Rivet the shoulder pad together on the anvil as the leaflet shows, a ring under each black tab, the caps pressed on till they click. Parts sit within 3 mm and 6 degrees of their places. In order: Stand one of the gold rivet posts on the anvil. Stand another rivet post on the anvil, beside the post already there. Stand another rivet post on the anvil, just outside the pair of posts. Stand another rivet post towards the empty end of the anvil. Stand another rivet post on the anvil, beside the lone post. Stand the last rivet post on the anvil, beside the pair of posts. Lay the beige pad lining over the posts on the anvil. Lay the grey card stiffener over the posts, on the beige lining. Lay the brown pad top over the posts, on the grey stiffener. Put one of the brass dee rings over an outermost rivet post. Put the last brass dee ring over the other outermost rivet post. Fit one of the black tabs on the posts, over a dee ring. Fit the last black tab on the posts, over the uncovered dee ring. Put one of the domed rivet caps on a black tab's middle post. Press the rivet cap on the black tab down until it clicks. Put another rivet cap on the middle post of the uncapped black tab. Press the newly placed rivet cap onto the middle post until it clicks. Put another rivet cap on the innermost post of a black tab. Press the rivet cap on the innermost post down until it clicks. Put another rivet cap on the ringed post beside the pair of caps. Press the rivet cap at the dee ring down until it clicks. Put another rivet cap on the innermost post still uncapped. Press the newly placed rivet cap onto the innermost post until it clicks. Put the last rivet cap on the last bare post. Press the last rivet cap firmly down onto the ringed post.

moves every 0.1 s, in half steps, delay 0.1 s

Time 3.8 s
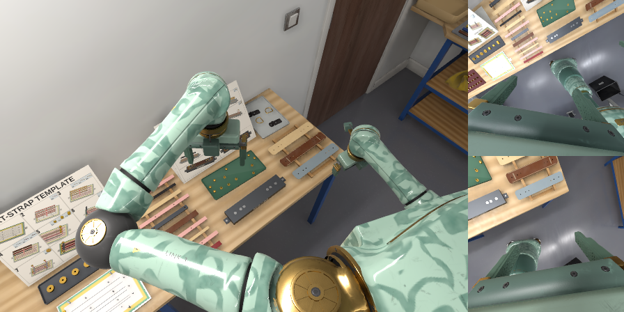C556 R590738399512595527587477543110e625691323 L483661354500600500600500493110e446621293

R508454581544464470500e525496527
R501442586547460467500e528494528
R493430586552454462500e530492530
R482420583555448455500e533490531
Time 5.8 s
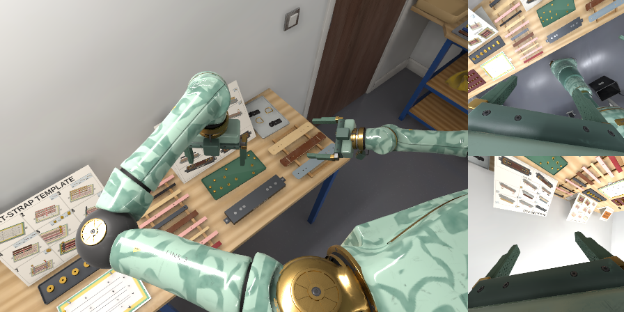C556 R554710404412540526484527405110e663663360 L483661354500600500600500493110e446621293

R549458500512462450500e523432533
R558452502511466452500e521436528
R565448502509470452500e520436524
R570446501509474452500e519438520
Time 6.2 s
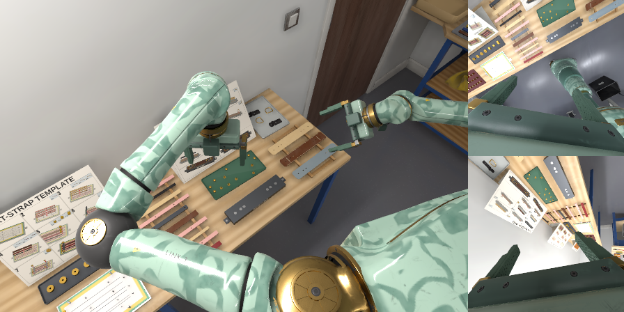C556 R567701405430571510524536410110e669646367 L483661354500600500600500493110e446621293

R576444499507478455500e520442514
R580442496504480458500e521444509
R579440494502482460500e520448505
R578440491501486463500e517450504
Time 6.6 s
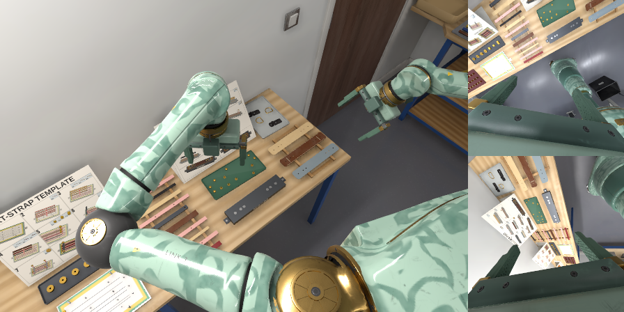C556 R584689405454589505548529417110e674635369 L483661354500600500600500493110e446621293

R576438489501490465500e515452502
R573440486500492467500e518458498
R568444483498494469500e512460499
R561446480497496472500e514464497
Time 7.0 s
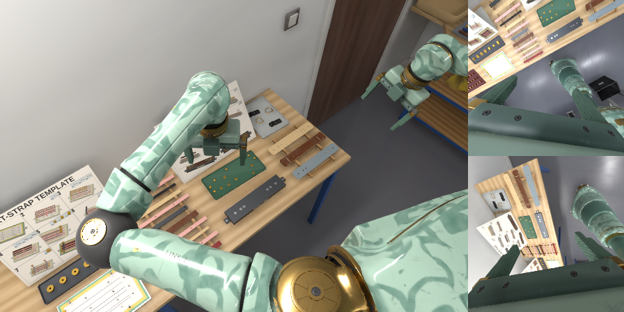C556 R600677403477597504558517421110e678625369 L483661354500600500600500493110e446621293

R555450480496498476500e513472495
R549454481495498481500e509476496
R543458481496498483500
R536462481496500484500
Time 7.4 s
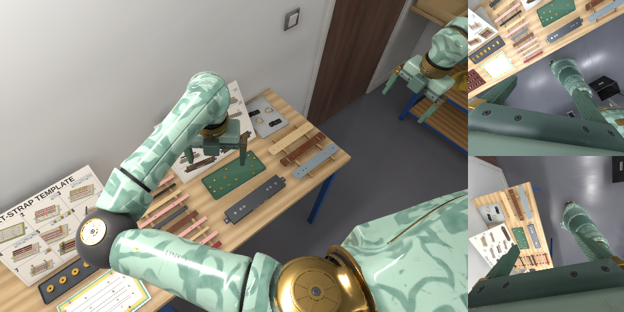C556 R611667399491600502561507421110e681620367 L483661354500600500600500493110e446621293

R531468482497502488500
R523476484498502490500e503492497
R517482487498500492500
R513488493499500494500
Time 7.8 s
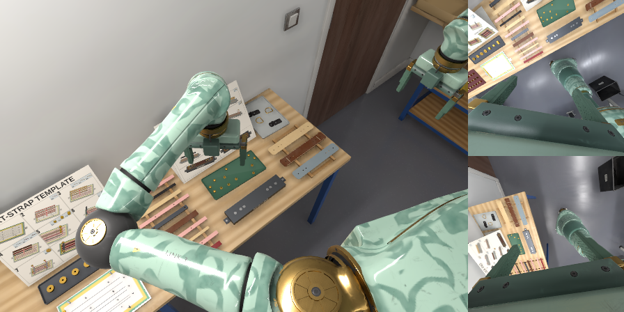C556 R616662396499600501561501421110e683617366 L483661354500600500600500493110e446621293

R505492497
hold
hold
hold
hold
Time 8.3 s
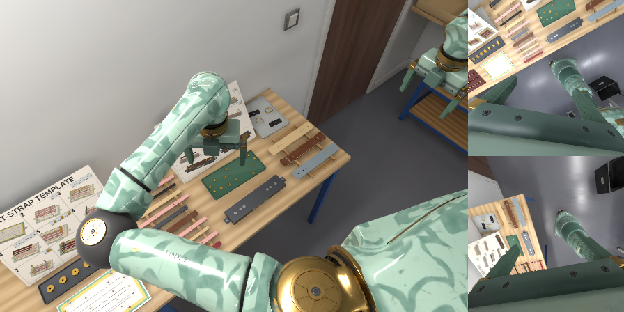C556 R617661396500600500561500421110e683616366 L483661354500600500600500493110e446621293

R502504500 L500504500
R502510500e500508500 L500510500e500504500
R500518498e500516500 L500518498e498508500
R500524498e500522502 L500524498e500516500
R500528498e500528500 L500528498e500522500
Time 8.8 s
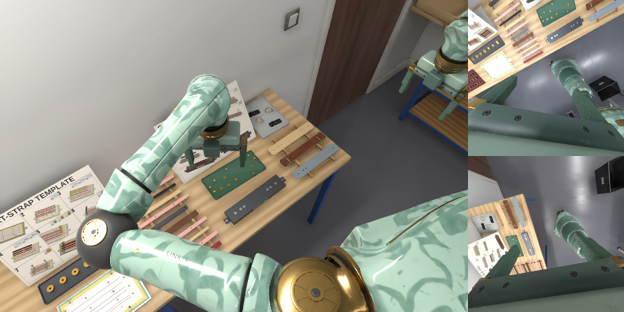C556 R617664396500600500561500421110e683620366 L483664354500600500600500493110e446623293

R500534500e500528500 L500534500e500524500
R502542500e502534500 L500542500e500530500
R502544500e502538500 L500544498e500534500
R500544500e500542500 L501544498e500538500
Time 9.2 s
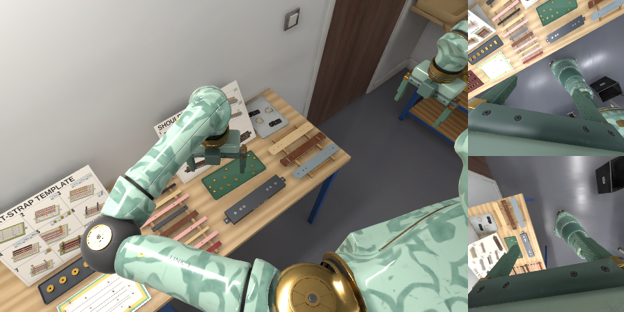C556 R617671396500600500561500421110e683625366 L483671354500600500600500493110e446627293

R500542500e500542500 L501544498e500540500
R500538498e500538500 L500540500e500536502
R500538498e500536500 L500538500e500536502
R500538500e500538500 L500538500e500538502
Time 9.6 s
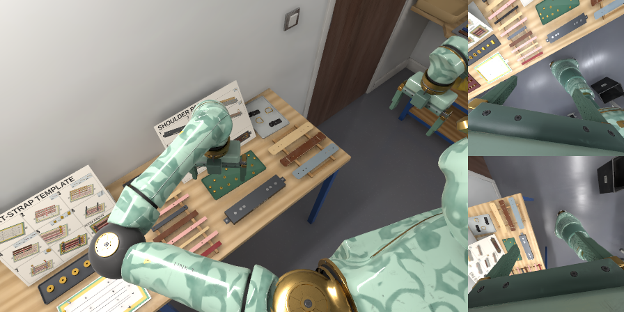C556 R617681396500600500561500421110e683635366 L483682354500600500600500493110e446637293

R500540500e500538500 L500538500e498536500
R501542498e500542500 L500540498e500538500
R501540498e500540500 L500538498e500538502
R500540500e500540500 L500540500e498536500
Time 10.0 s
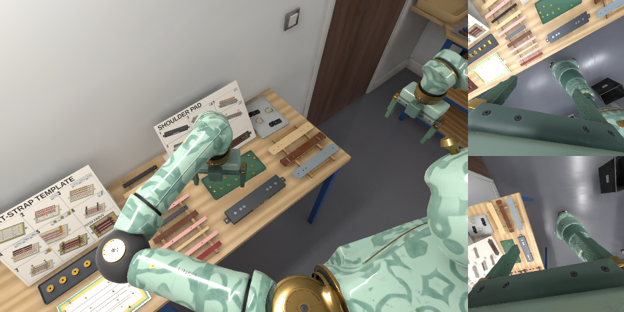C556 R617689396500600500561500421110e683642366 L483689354500600500600500493110e446643293

R500542500e500542502 L500544500e500540502
R500546500e500544502 L500546498e500544500
R500542500e500542502 L502542500e500542500
R500532498e500534502 L502532500500498500500e500532502
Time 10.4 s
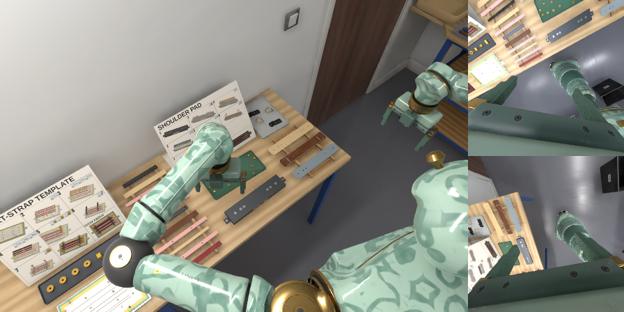C556 R617699396500600500561500421110e683651366 L483699354500600500600500493110e446652293

R500532498e500532502 L501532498e500530502
R502538500e500538502 L500538498e498536500
R502544500e500544502 L500544500e498542500
R500542500e500544502 L500542500e499542502
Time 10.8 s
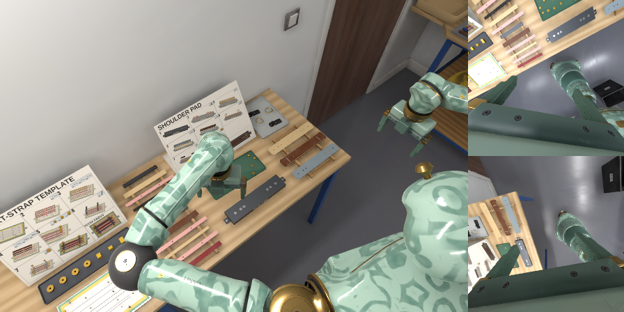C556 R617707396500600500561500421110e683658367 L483706354500600500600500494110e445659293

R500544500e499544502 L500544500e499544502
R500546498e500546502 L500546498e499546502
R500548498e500548502 L500548498e498546500
R500540500e500542502 L500540500e499538502
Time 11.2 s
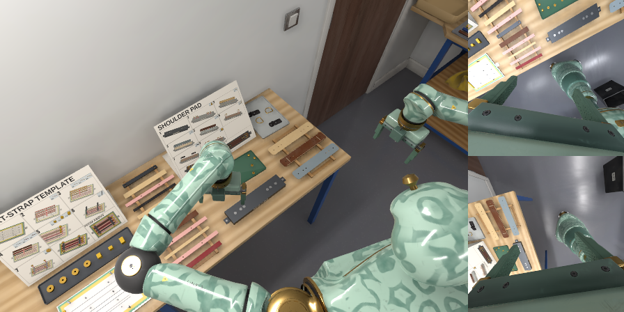C556 R617716396500600500561500421110e683668367 L483716354500600500600500494110e445669293

R500536500e500538502 L500536500e499536502
R500538500e500538502 L500538498e499536502
R500538500e501538504 L500538498e499538502
R500540498e501540504 L500540500e499540502
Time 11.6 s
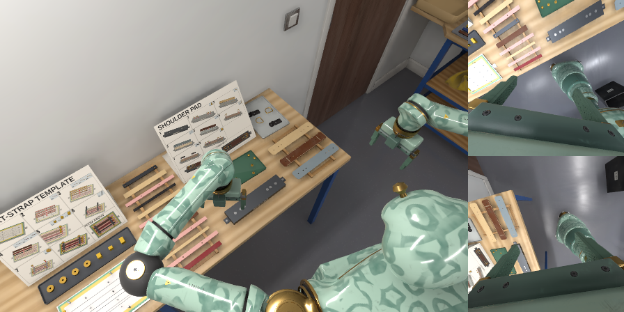C556 R617725396500600500561500421110e684677367 L483725354500600500600500494110e445677293

R500542498498500500500e501544504 L500542500e497542503
R502544500e501546504 L500544500e497542503
R502546500e501546504 L502546500e497546503
R500546500e501546504 L502546500e497546505
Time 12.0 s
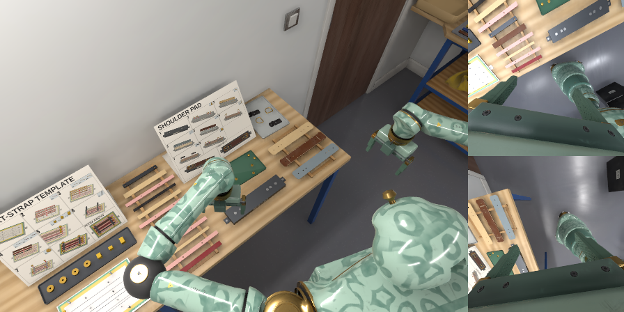C556 R617734396500600499561500421110e684686368 L483734354500600500600500494110e444686294

R500546500e501546504 L500546498e497544503
R500544498e501546504 L500544498e497542503
R500540498e501544504 L500542500e497542503
R500536500e501538504 L500536500e497538505
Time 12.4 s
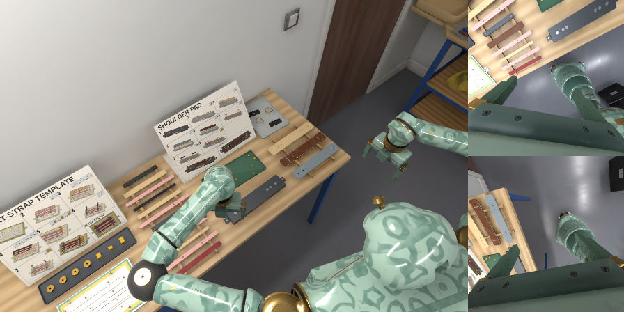C556 R617745396500600499561500421110e684698369 L483745354500600500600500494110e443698294

R500538500e501538504 L500536498e497536503
R500536498e501538504 L500536498e497536503
R501532498e501536504 L500534500e497534503
R502532500e501534504 L500532500e497532505
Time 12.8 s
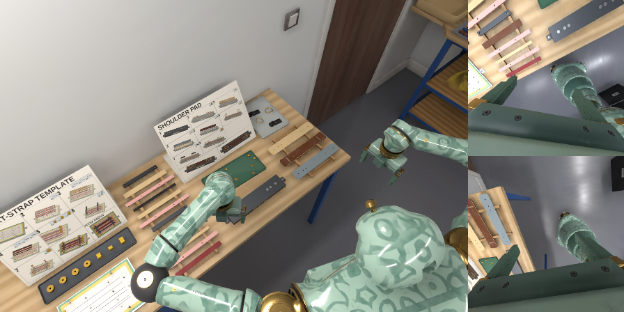C556 R617753396500600499561500421110e685706370 L483753354500600500600500494110e442705295

R500532500e501536506 L501532498e497532503
R500528498e501536506 L501528498e495534503
R500522498e501532506 L500522500e497530505
R500516500e501522504 L500514498e499520502
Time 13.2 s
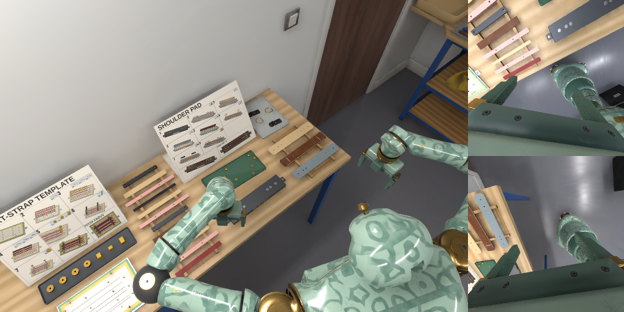C556 R617759396500600500561500421110e685712371 L483759354500600500600500494110e442711295

R500508500502500500500e499510502 L500508498
L501504498
hold
hold
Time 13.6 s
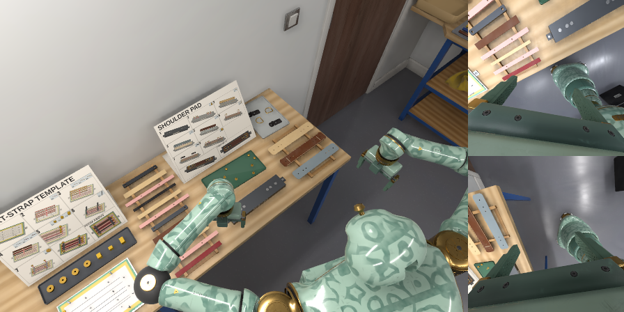C556 R617761396500600500561500421110e685715371 L483761354500600500600500494110e441714295

hold
B501500501
R501500498 B504499502
B507499504
B511499506
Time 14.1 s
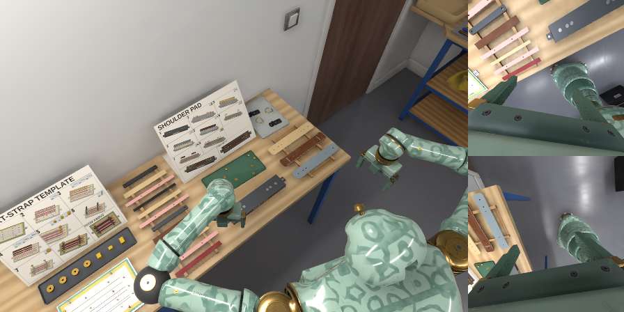C556 R617761396500600500561500421110e685715372 L483761354500600500600500494110e441714296

B514498507
B517497509
B520497511
B523497512
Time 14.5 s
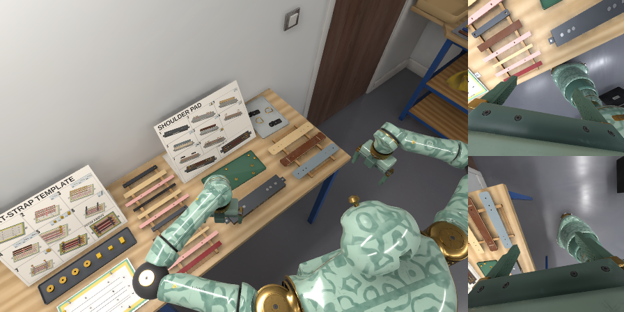C556 R613761403500600500563500422110e682715380 L481761358500600500600500497110e440714299

B525497513
B527497514
B528497514
R500500500 B529496515
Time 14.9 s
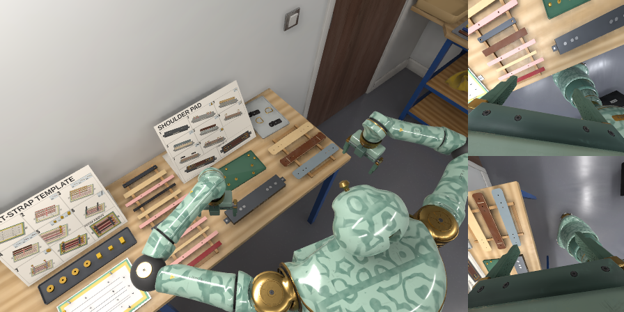C556 R606761415500600500566500425110e676715394 L476761364500600500600500500110e437714304

B529496516
B529496515
B528497515
B528497515
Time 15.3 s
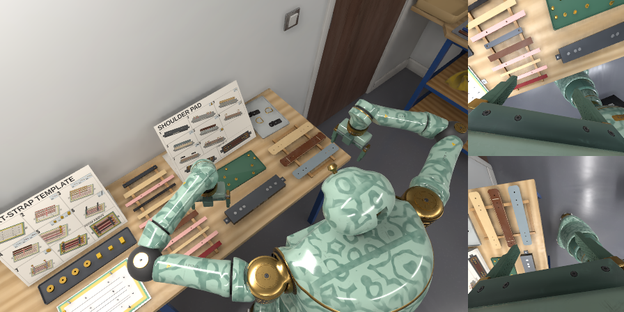C556 R598761428500600500569500428110e668715411 L470761372500600500600500505110e434714309

B526496514
B524496512
B522497511
B520498510
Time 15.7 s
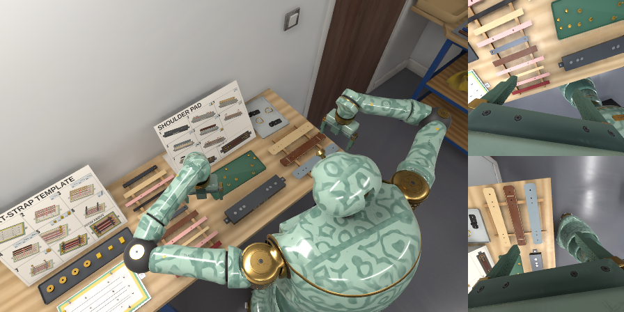C556 R590761440500600500572500430110e661715426 L464761379500600500600500509110e431714314

B517498509
B513498507
B510499505
B507499503
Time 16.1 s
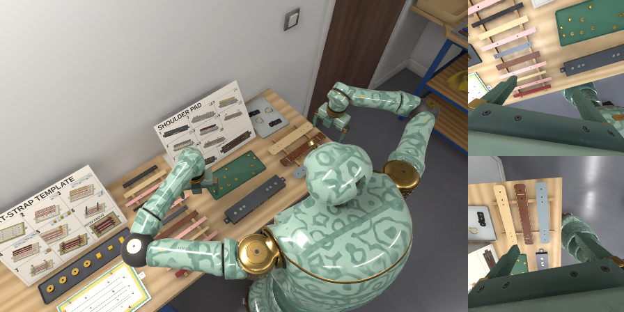C556 R584761447500600500574500432110e656715435 L460761383500600500599500512110e429714318

hold
hold
hold
hold
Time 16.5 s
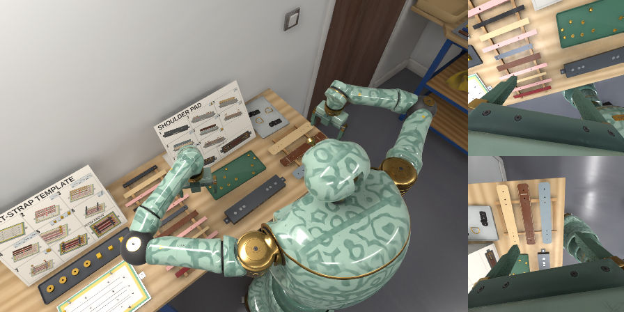C556 R583761449500600500574500433110e655715437 L459761384500600500599500512110e428714319

hold
L511510512500496500460
L527520524500494500460
L541532539500490500460
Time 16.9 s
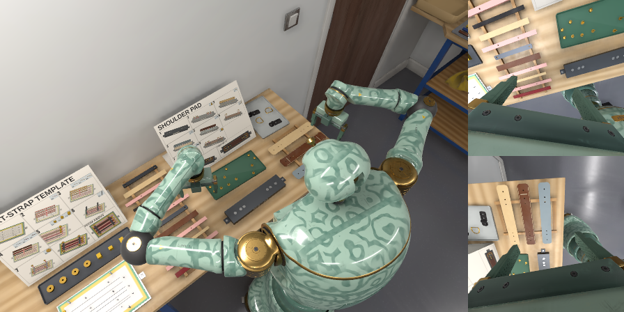C556 R583761449500600500574500433110e655715437 L460762385500600500599500513108e428714320

L550542551500488500460
L561552561500484500460
L571558569500482502477
L574560574502480501500
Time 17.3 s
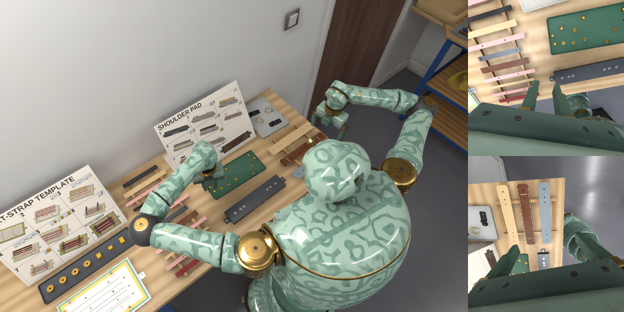C556 R583761449500600500574500433110e655715437 L470771395500600499598500522028e431717335

L576560574502480500500
L574562574502482500500
L574562574502482500500
L574562574502480501500
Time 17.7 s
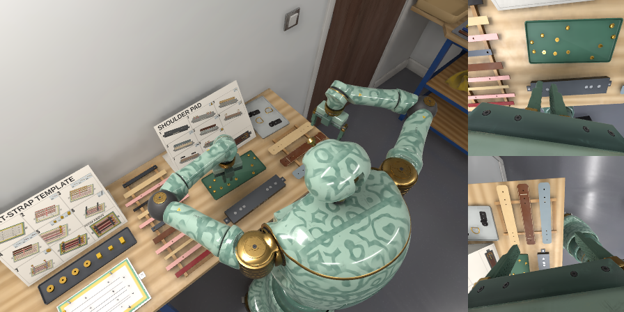C556 R583761449500600500574500433110e655715437 L486784411500600499593500536015e441724356

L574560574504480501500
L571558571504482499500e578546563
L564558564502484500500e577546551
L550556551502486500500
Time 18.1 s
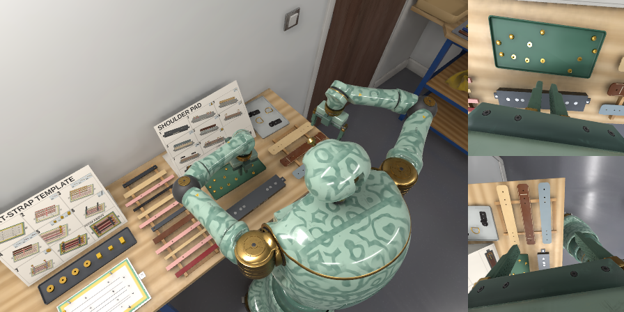C556 R583761449500600500574500433110e655715437 L502797427500600499588501548015e456732372

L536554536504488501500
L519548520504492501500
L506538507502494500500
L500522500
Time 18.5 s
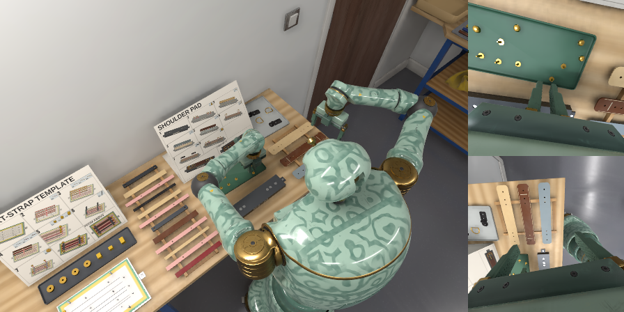C556 R583761449500600500574500433110e655715437 L510809435500600499583501556015e468739378

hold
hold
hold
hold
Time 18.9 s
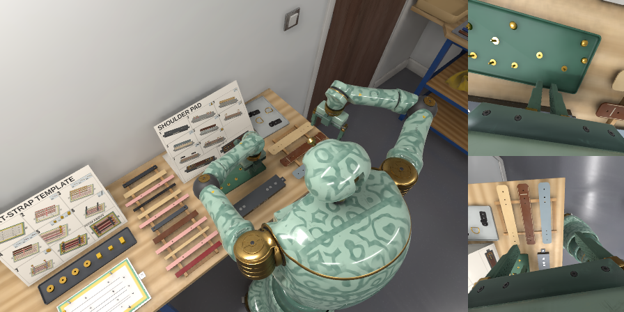C556 R583761449500600500574500433110e655715437 L510811435500600500582500557015e469741378

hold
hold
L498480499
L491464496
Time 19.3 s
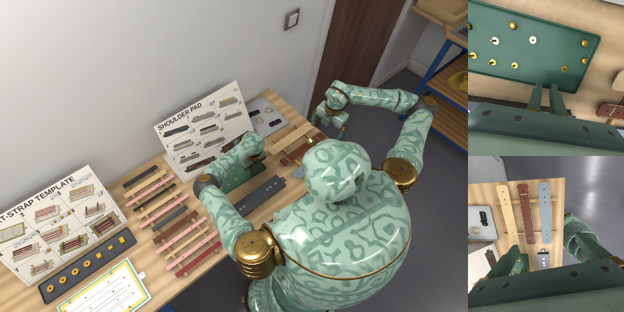C556 R583761449500600500574500433110e655715437 L510811435500600500582500557015e469741378

L467462484
L439470472
L414482460
L402494455
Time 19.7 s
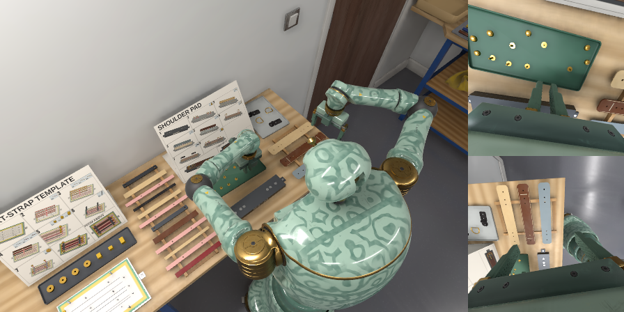C556 R583761449500600500574500433110e655715437 L503804432500600500582500557015e461737374

L399502453
L409506457
L428518467
L446532474
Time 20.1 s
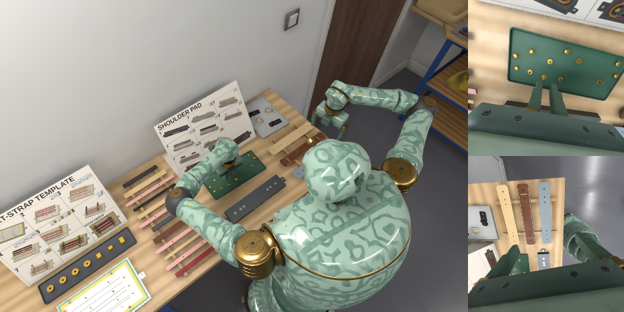C556 R583761449500600500574500433110e655715437 L481805422500600501582500557015e445736359

L469536485
L490532494
L502520500
hold
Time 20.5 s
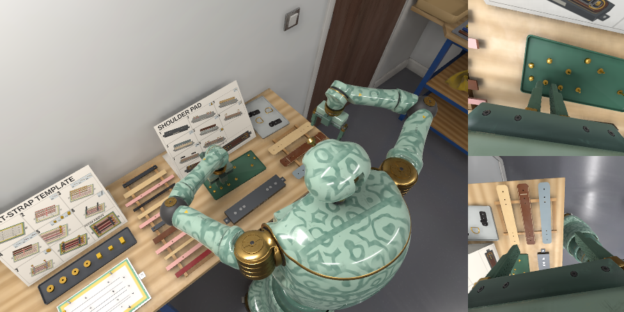C556 R583761449500600500574500433110e655715437 L475811419500600500582500557015e445739356

hold
hold
hold
L498510499
L498522499
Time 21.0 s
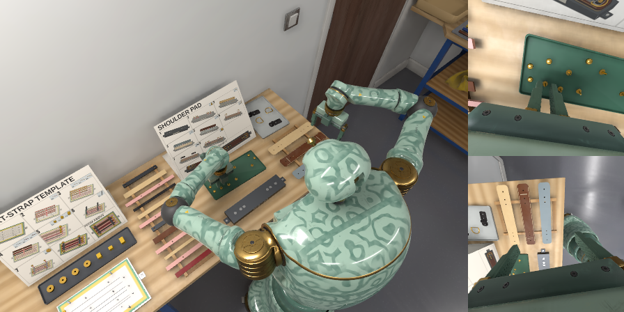C556 R583761449500600500574500433110e655715437 L475812420500600500582500557015e445740356

L498520500
L500510500
hold
L502500500
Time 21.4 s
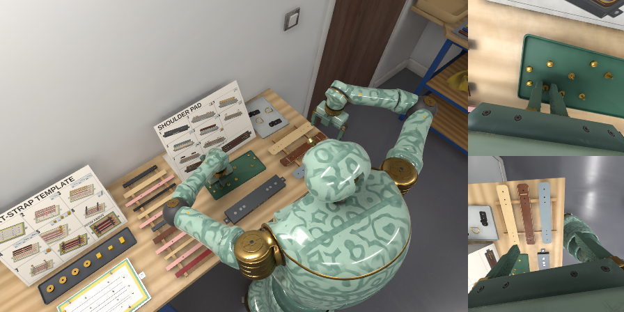C556 R583761449500600500574500433110e655715437 L475816420500600500582500557015e446742356

hold
L500500500500500500485
hold
hold
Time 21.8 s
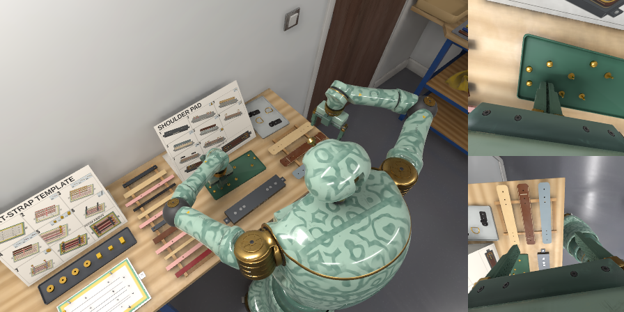C556 R583761449500600500574500433110e655715437 L475816420500600500582500557002e446742356

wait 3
L500490498
L501478498
L500468500
L501462498500500498500
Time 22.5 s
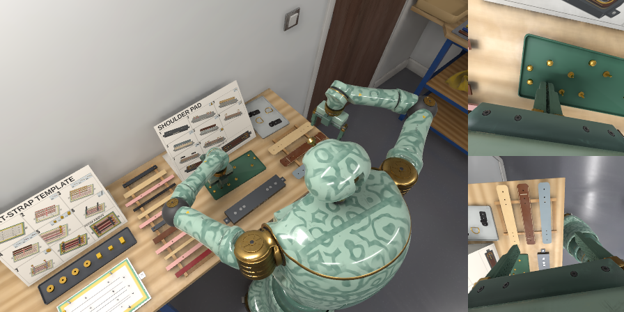C556 R583761449500600500574500433110e655715437 L475814419500600500582500557003e445741356

L511456485497500497500
L523450469493498496500
L542462446490498494500
L554478429488496493500
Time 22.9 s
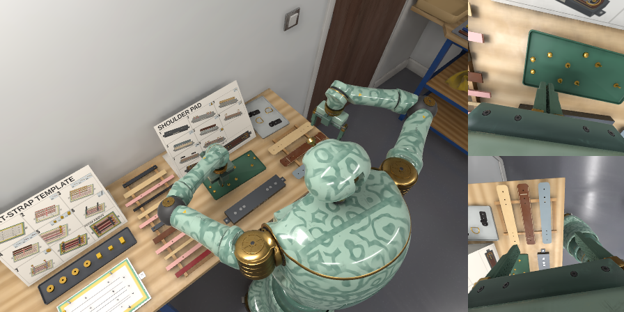C556 R583761449500600500574500433110e655715437 L477805416502600498582499557003e443736355

L559492421487496491500
L556500426487498491500
L548508438490498492500
L537516451491498496500
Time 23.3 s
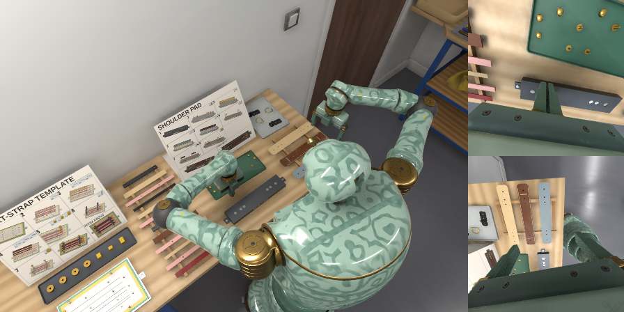C556 R583761449500600500574500433110e655715437 L489802402508599491581499559003e440734351

L521524470493498498500
L509526487497498497500
L503516497
hold
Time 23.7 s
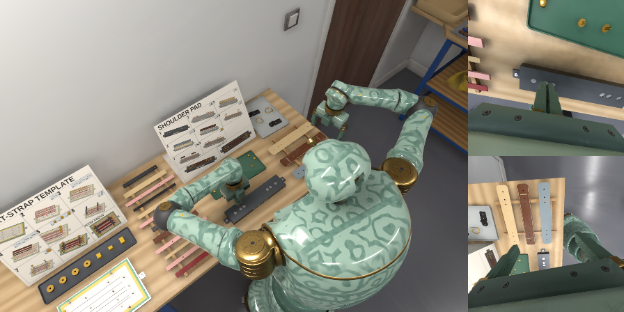C556 R583761449500600500574500433110e655715437 L494807395510599486580500560003e441737351

L500500500
hold
L501502498
L508516490
L513530484
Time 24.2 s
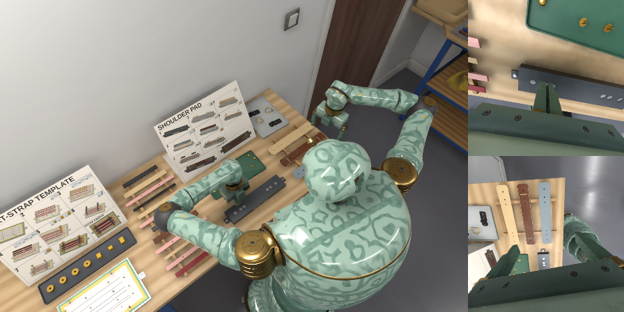C556 R583761449500600500574500433110e655715437 L494808395511599487580500560003e441738350

L510526489
L503514497
L500506500
L499502502
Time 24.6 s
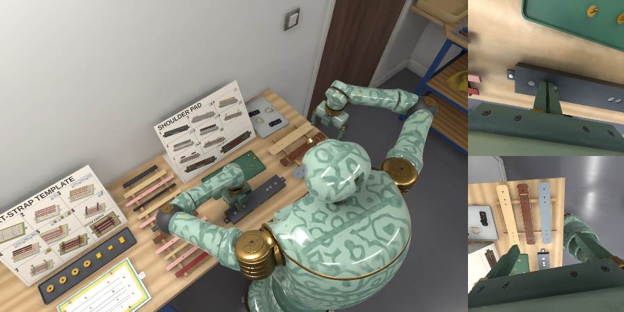C556 R583761449500600500574500433110e655715437 L496813393511598486580500560003e441741350

L497504503
L497504505500500500511
hold
hold
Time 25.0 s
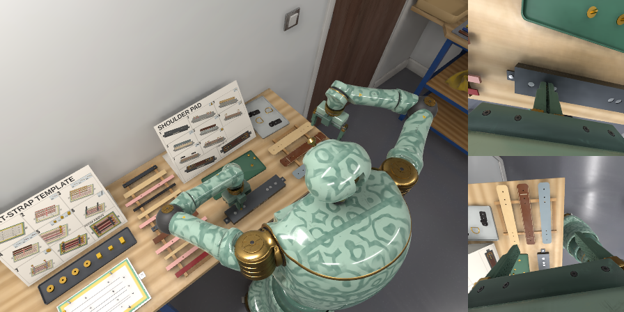C556 R583761449500600500574500433110e655715437 L496813393511598486580500560011e442741350

hold
hold
hold
hold
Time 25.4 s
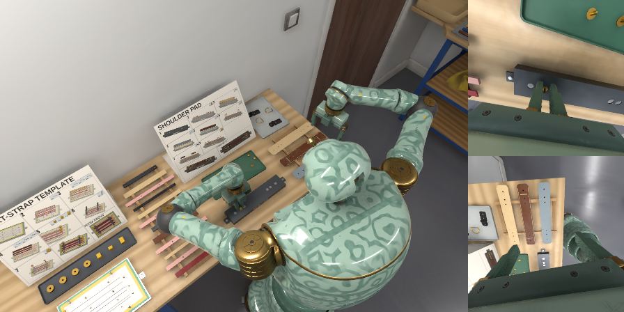C556 R583761449500600500574500433110e655715437 L496813394511598486580500560014e442741350

L500486500
L500474500
L499464502500502502500
L498464509500504502500
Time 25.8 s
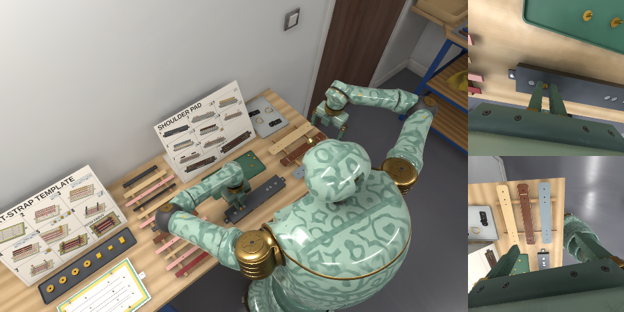C556 R583761449500600500574500433110e655715437 L496810394511598486580500560014e441739350

L497468536503514503500
L494478565507528504500
L492488593509538504500
L490494608512542505500e542512553
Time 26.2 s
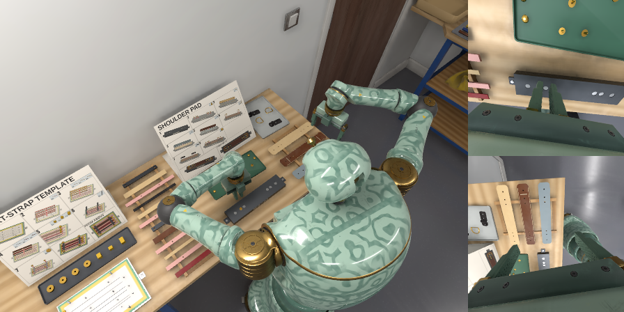C556 R583761449500600500574500433110e655715437 L495804404506599489588500548014e443735356

L490502608514542505500
L492510597514538505500
L493520578513534503500
L496530557511528501500
